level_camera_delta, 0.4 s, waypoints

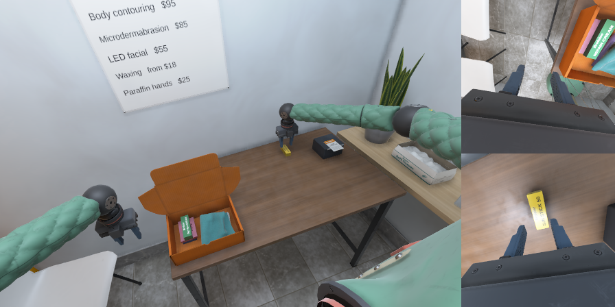R 226 786 988, 0 100 -1, 98 0 22, 46. L -427 660 391, 0 100 0, 96 0 29, 50. Base. Camera 856, -7 64 77, 99 12 0

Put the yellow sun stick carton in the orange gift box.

R504526510501500500500 L500500500 B500500500
